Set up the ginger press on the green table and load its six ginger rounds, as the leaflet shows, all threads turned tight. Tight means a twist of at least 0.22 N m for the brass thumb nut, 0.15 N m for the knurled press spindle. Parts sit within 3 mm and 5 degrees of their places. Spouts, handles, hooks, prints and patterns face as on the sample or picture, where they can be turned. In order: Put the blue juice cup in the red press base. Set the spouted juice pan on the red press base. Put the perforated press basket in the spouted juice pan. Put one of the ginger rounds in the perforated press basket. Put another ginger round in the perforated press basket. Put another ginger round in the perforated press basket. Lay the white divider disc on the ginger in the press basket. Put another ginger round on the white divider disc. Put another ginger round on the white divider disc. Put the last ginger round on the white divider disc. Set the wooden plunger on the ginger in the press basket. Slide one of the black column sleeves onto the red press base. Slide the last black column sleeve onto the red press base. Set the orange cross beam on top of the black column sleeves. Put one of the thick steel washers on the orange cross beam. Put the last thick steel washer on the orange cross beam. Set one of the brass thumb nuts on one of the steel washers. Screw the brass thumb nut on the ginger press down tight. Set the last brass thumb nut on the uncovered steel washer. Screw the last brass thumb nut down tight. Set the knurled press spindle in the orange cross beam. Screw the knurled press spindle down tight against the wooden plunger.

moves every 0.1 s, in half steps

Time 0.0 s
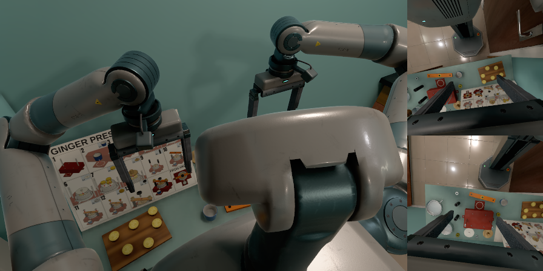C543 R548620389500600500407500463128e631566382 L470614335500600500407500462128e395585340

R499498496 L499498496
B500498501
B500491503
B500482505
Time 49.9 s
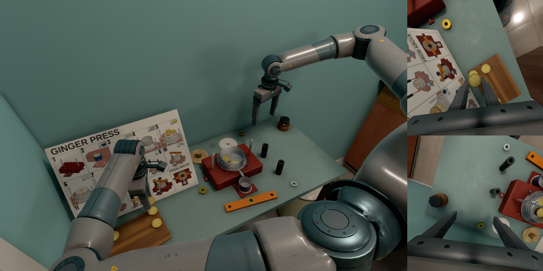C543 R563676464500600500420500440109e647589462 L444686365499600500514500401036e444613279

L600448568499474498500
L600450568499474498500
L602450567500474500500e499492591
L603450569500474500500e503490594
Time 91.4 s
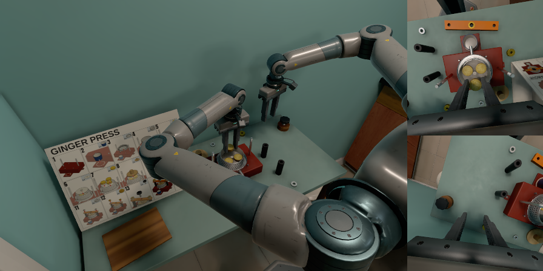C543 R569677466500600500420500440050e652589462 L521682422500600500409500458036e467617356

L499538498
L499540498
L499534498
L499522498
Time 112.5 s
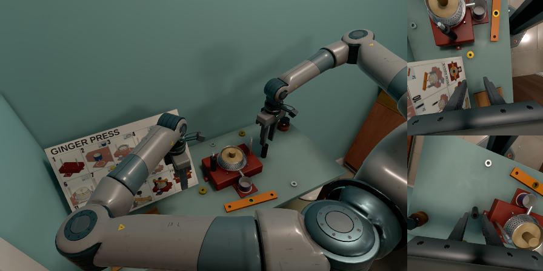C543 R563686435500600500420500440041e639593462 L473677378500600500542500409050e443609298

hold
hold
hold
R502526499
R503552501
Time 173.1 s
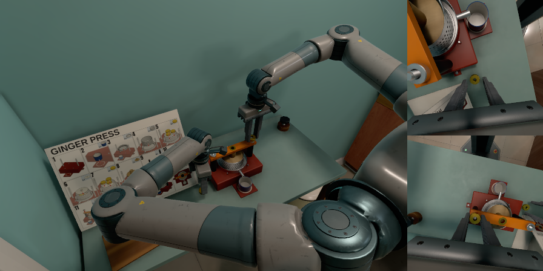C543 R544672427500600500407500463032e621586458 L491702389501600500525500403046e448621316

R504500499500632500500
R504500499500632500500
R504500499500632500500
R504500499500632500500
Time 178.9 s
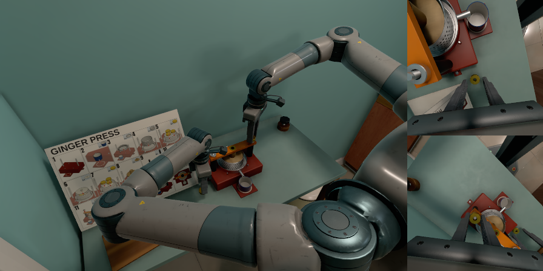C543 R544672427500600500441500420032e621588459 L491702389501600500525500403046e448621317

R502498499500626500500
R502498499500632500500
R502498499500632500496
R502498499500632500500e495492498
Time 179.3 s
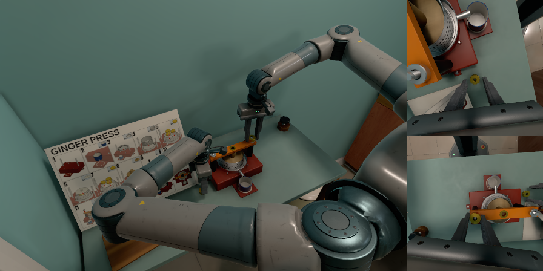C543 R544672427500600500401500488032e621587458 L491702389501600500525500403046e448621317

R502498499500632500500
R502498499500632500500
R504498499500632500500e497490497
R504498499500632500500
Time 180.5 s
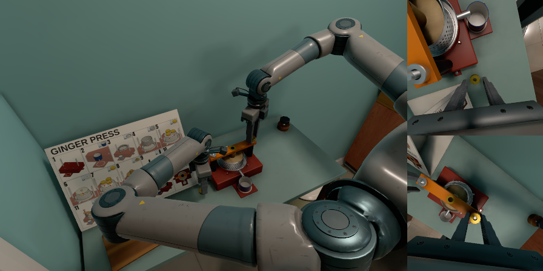C543 R544672427500600500570500571033e620581457 L491702389501600500525500403046e448621317

R504498499500468500500
hold
hold
hold
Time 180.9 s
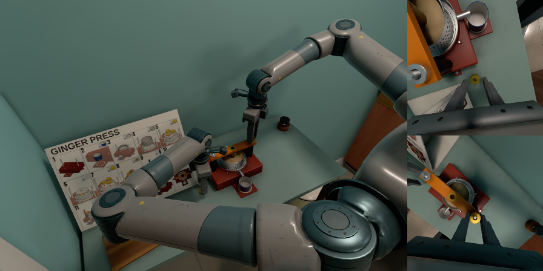C543 R544672427500600500552500586031e620582457 L491702389501600500525500403046e448621317

hold
R502498499500510500490
R502498499500522500500
R502498499500530500500
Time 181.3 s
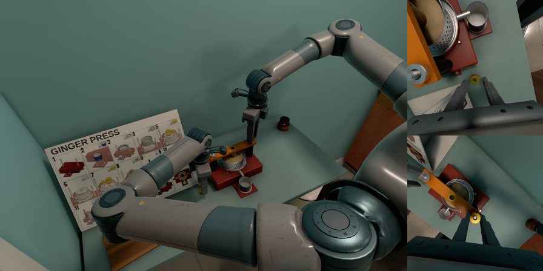C543 R544672427500600500558500582030e620582457 L491702389500600500525500403046e448621317

R502498499500530500500
R502498499500522500500
R502498499500510500504
hold
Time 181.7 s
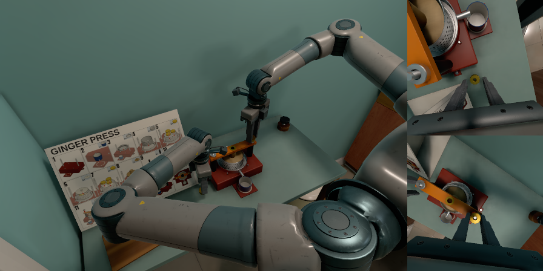C543 R544672427500600500567500574030e620582457 L491702389500600500525500403046e448621317

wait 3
R502498499500510500500e497494499
R502498499500518500500
R502498499500524500500
R502498499502524499500
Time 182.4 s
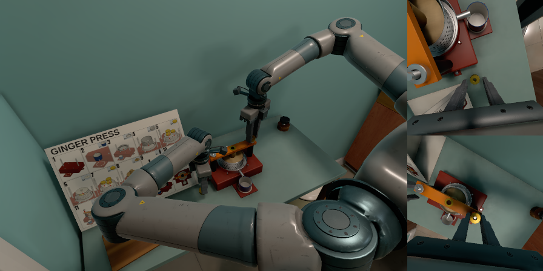C543 R544672427500600500573500568030e620580457 L491702389501600500525500403046e448621317

hold
R502498499500508500500
hold
hold
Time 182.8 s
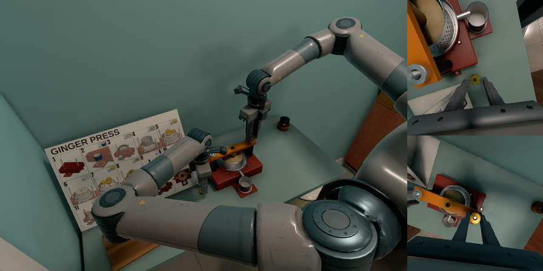C543 R544672427500600500578500563030e620580457 L491702389501600500525500403046e448621317

R502498499502510499500
R502498499502518499500
R502498499500524500500
R502498499500524500500
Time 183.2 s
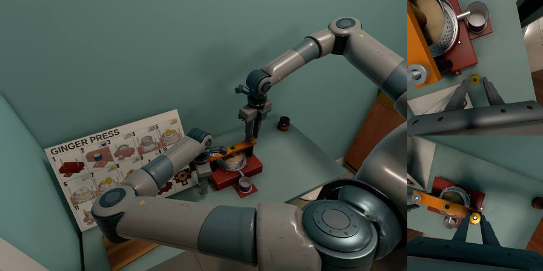C543 R544672427500600500583500556030e620580457 L491702389500600500525500403046e448621317

R503498501500518500500
hold
hold
hold
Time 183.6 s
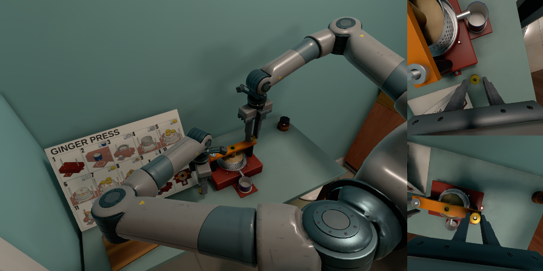C543 R544672427500600500586500550030e620580457 L491702389501600500525500403046e448621317

R502498499502502499511 L502516499
R502498499503500501500 L500530500
R502494499 L500538500
R504490499 L502532499
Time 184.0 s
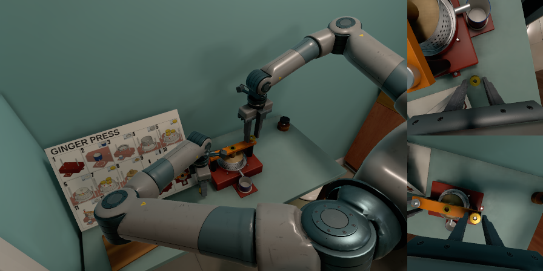C543 R544672427500600501586500550041e620580457 L490707389501600500525499403046e449623317

R504480499 L504522499
R506472500500498500500 L504510499
R512460508500490500500
R523454521500480500500 L504500499500500500483
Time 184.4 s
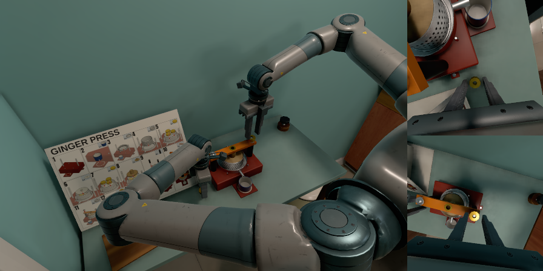C543 R545666428500600501585500553041e621577457 L490709389500600500525500403043e449625317

R540462540500470500500
R554474556500462500500
R565484565499458498500
R565486567499458498522e576502513 L503494501
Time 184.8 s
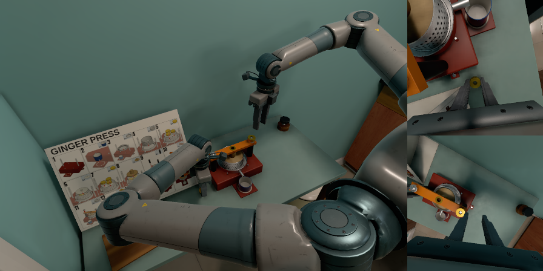C543 R554662438500600500570500572041e633576459 L491709389501600500525500403030e449625317

R565490567500458500500 L502474499500496500500
R565492565500456500500 L500450500500490500500
R565498565500456500500 L502420499501482502500
R565504565502456499500 L503398501500476500500
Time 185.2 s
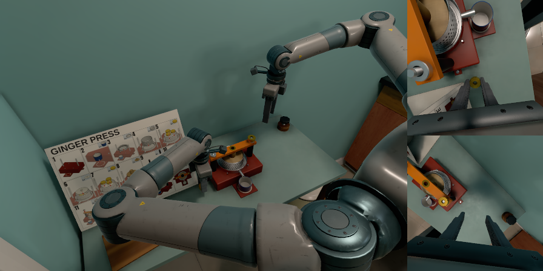C543 R565661450500600500548500588063e647577461 L491700389500600500532500405030e448622316

R563512565502458499500 L505386507500472500500
R563518565502458499500 L510384513500470500500
R560526564500456500500e554522500 L517388526500470500500e505442539
R559532563500456500500 L523392536498470501500
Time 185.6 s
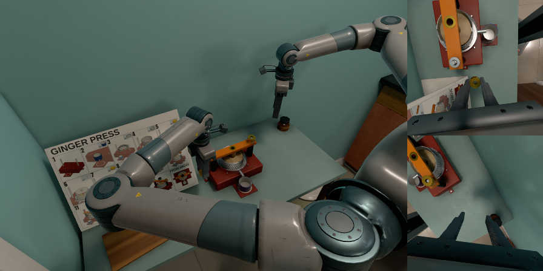C543 R576665462500600500523500597063e659582461 L492680392500600500549500413030e447612319

R559536561500456500500 L527402547498472501500
R558540559502458499500 L531414550500472500500
R555544558502456499500 L531430550500472500500
R554546556502456499500 L529446545500472500500
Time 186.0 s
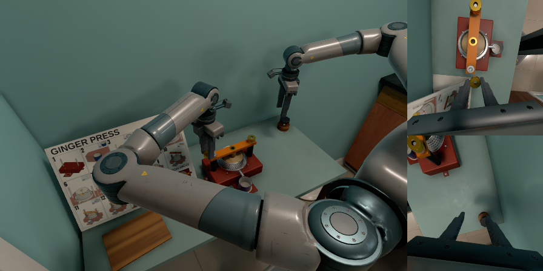C543 R587673473500600500495500600063e668587460 L498665402500600500564500423030e450604330

R553544557500456500500 L521478532500478500500
R552546555500458500500 L513504521500486500500
R547548548502458499500 L506516509
R540552540502458499500 L501512502
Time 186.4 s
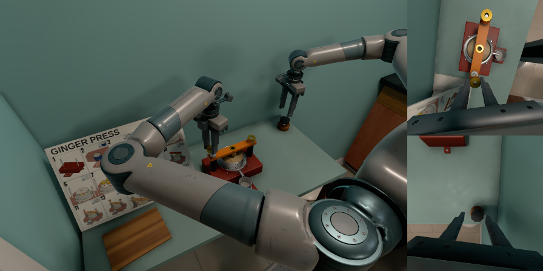C543 R596682483500600500469500595063e675592460 L500665406500600499570499429030e453603335

R526548526502466499500e504524500
R516544513500478500500e496518501 L500502496
R506530504
R502516499
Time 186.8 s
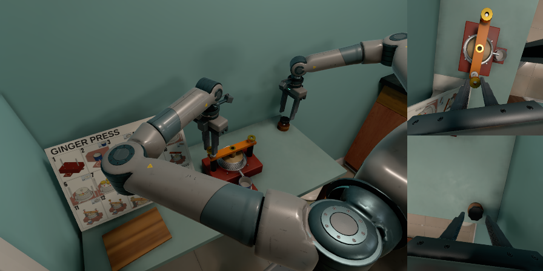C543 R599690486500600500457500590063e676596459 L500666406500600499570499429030e453604335

R499502498
hold
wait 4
R499496496
R496496495 L499498496
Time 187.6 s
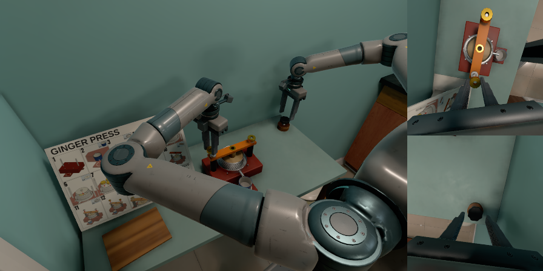C543 R599690486500600500457500590063e676596459 L500666406500600500570499429030e453604335

hold
R498496494
hold
hold
hold
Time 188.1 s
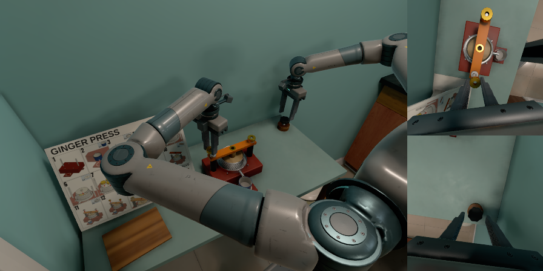C543 R598689485500600500457500590063e676596460 L500666406500600500570499429030e453604335

L509508505
L516516513
L516520513
L509516507
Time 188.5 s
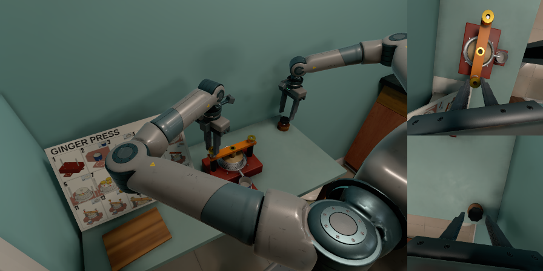C543 R598689485500600500457500590063e676596460 L502668408500600499570499429030e454605338

L503514501
L500514496
L500512496
L500508496502506499500
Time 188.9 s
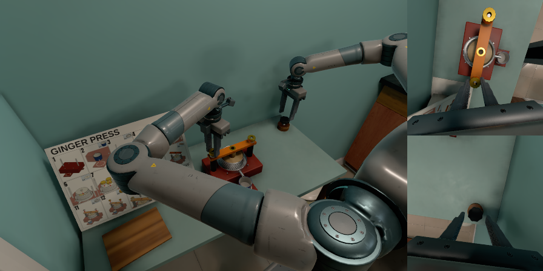C543 R598689485500600500457500590063e676596460 L502671408500600500570500429030e454607338

L501502497502540499500
L501502497500578500500
L501502497500604500500
L501502497500614500500e501494504
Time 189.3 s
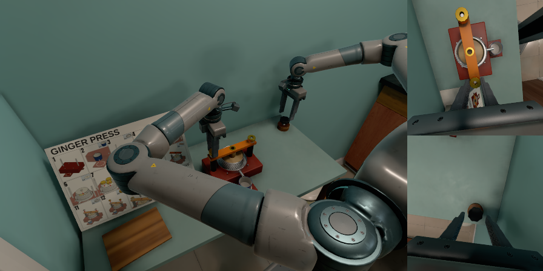C543 R598689485500600500457500590063e676596460 L502671408500600500530500405030e454607338

L501502497500616500500
L500502496500618500500
L500500496500618500500
L500500496500616500500
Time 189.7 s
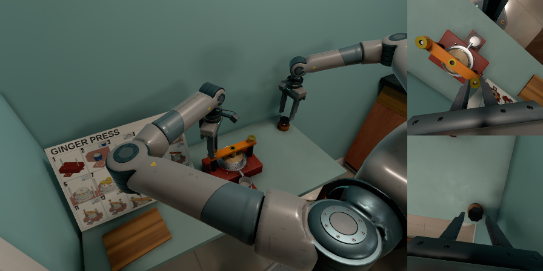C543 R598690485500600500457500590063e676596460 L502671408500600500459500409030e454606338

L501500497500616500500
L501500497500616500500
L501498497500618500500
L501498497500616500500e501494504
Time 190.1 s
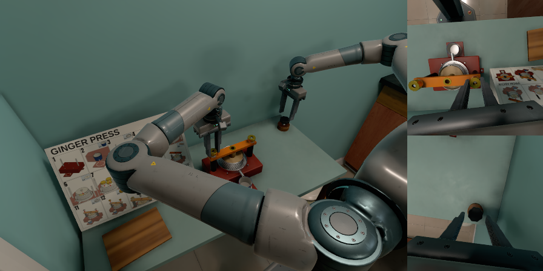C543 R598689485500600500457500590063e676596460 L502671408500600500409500459030e454606338

L501496497500616500500
L501496497500608500500
L501496497500576500500
hold
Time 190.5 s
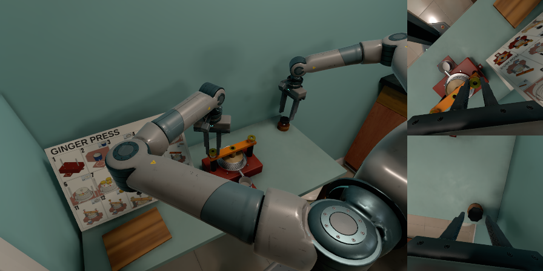C543 R598689485500600500457500590063e676596460 L502671408500600500401500516030e454605338

hold
hold
hold
L501496497500456500509
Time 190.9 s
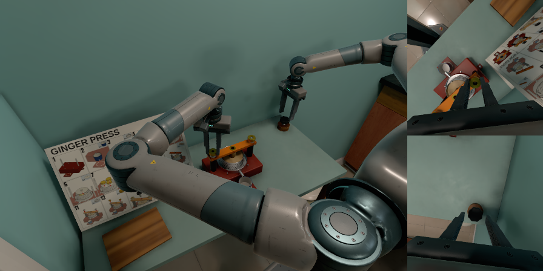C543 R598689485500600500457500590063e676596460 L502671408500600500401500516030e454605338

L501496497500412500500
L500496496500380500500
L500498496500374500500e500504500
L500500496500372500500
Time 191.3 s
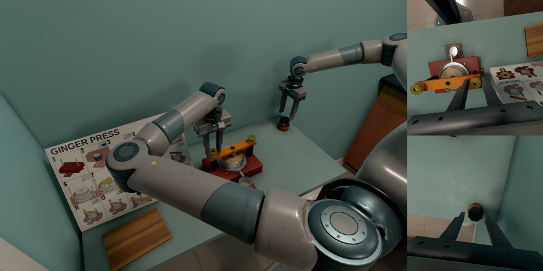C543 R598689485500600500457500590063e676596460 L503671408500600500415500448039e454605338

L499500496500372500500
L499500496500372500500
L499498496500372500500e500502500
L501498497500372500500
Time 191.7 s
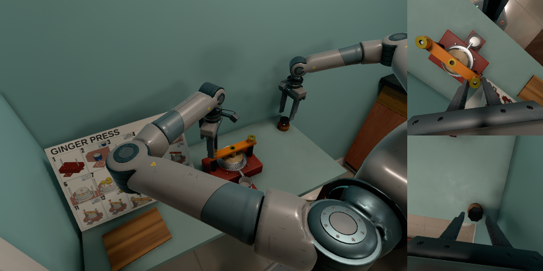C543 R598689485500600500457500590063e676596460 L502671408500600500478500402039e454606338

L501498497500372500500
L501498497500372500500
L501498497500372500500
L501498497500372500500
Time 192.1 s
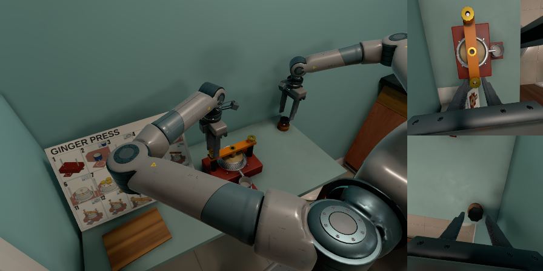C543 R598689485500600500457500590063e676596460 L503671408500600499555499416039e454607338

L501498497500372500500e501500502
L499498496501372502500
L499498496501372502500
L500498496500372500500
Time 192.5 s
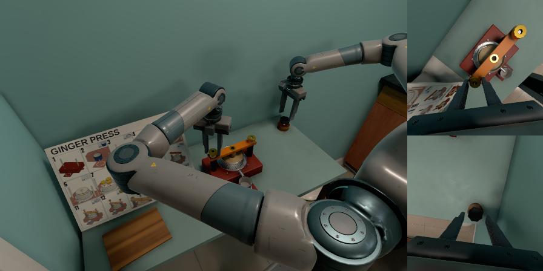C543 R598689485500600500457500590063e676596460 L502671408500600500598500481039e454607338

L501500497500372500500
L501500497500372500500
L501500497500372500500
L499498496500372500500
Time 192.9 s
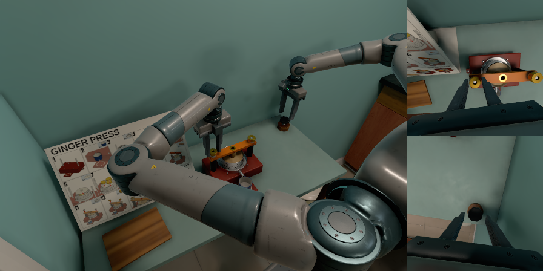C543 R598689485500600500457500590063e676596460 L503671408500600500582500557039e455609338

L499498496500386500500
L499498498500460500500
L501498497500546500490e502492506
L501498497501606502500
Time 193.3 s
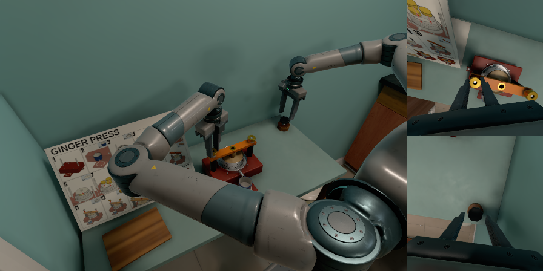C543 R598689485500600500457500590063e676596460 L503671408500600499573500568032e455609338

L501498497501624502500
L501498497502628499496
L501498497500628500500
L501498497500630500500
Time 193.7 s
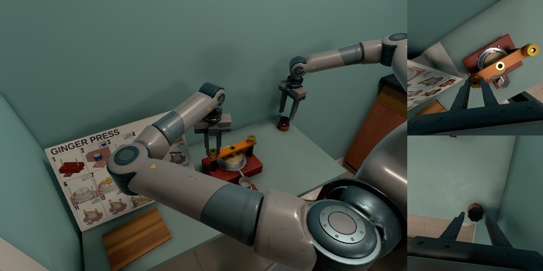C543 R598689485500600500457500590063e676596460 L502671408500600500600500495030e454608338

L501498497500630500500
L501498497499628498500
L501498497500628500500
L501498497500628500500e501494504
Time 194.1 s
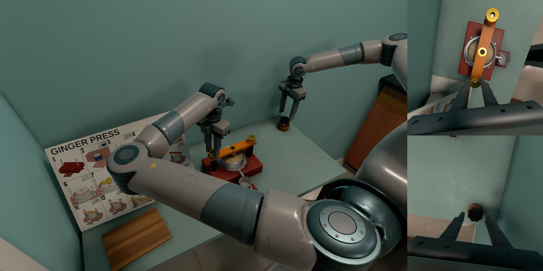C543 R598689485500600500457500590063e676596460 L502671408500600500566500425030e454607338

L501498497500628500500
L503498497499628498500
L503498497499630498500
L503498497500630500500
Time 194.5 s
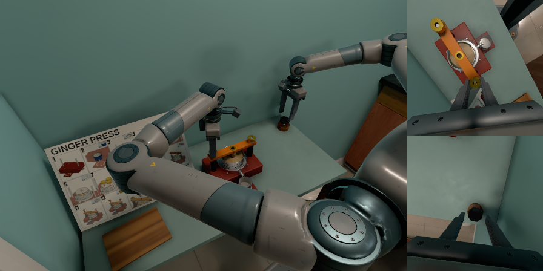C543 R598689485500600500457500590063e676596460 L502671408500600500491500400030e454606338

L503498497500628500500e501494504
L503498497500628500500
L502498495499628498500
L502498495499630498500
